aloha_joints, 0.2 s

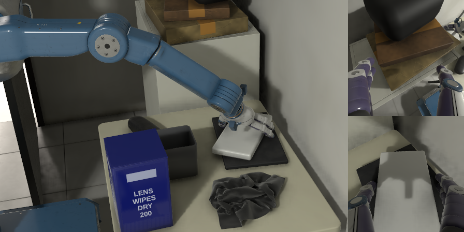R joints 97 15 43 -129 47 165, 758 -260 29, 40 50 -77, 81 -58 4, 126, tips 0 -73 145, 12 70 147, -12 73 146. L joints 171 16 120 29 -14 23, 581 207 333, 62 -29 -73, -51 -85 -9, 126, tips 0 75 145, 12 -74 147, -12 -74 147. Torso joints 641. Camera 344 -1616 924, 13 85 -51, 98 -19 -7
[2.992, 0.275, 2.100, 0.500, -0.243, 0.408, 1.00, 0.000, 0.075, 0.145, 0.012, -0.074, 0.147, -0.012, -0.074, 0.147, 1.688, 0.268, 0.752, -2.259, 0.824, 2.882, 1.00, 0.000, -0.073, 0.145, 0.012, 0.070, 0.147, -0.012, 0.073, 0.146, 0.641]

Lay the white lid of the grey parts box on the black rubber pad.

[2.993, 0.277, 2.102, 0.497, -0.241, 0.410, 1.00, 0.000, 0.075, 0.145, 0.012, -0.074, 0.147, -0.012, -0.074, 0.147, 1.747, 0.276, 0.806, -2.282, 0.824, 2.893, 1.00, 0.000, -0.076, 0.145, 0.012, 0.074, 0.147, -0.012, 0.075, 0.146, 0.641]
